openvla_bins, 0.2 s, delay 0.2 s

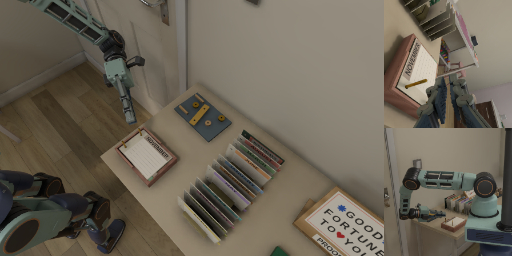R -189 -34 665, 31 92 -26, -4 -26 -97, 8. Base. Camera 676, 2 -52 -86

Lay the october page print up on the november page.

149 137 123 145 147 115 17 128 128 128
